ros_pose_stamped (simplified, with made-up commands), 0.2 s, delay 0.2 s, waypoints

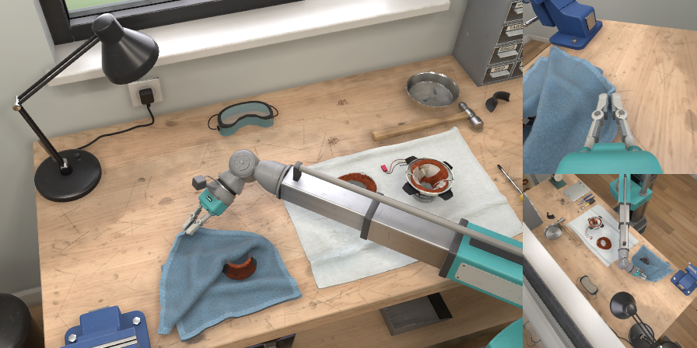R 552 748 873, -35 81 -46, 92 40 -1, 3. Camera -231 795 1990, 61 -18 -77, -28 -96 -1
pose: {position: {x: 0.5524, y: 0.7476, z: 0.8727}, orientation: {x: -0.471, y: -0.713, z: -0.284, w: 0.436}}
gripper: {position: 0.0034}

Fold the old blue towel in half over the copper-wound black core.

pose: {position: {x: 0.5095, y: 0.7081, z: 0.9327}, orientation: {x: -0.398, y: -0.654, z: -0.330, w: 0.552}}
gripper: {position: 0.0000}
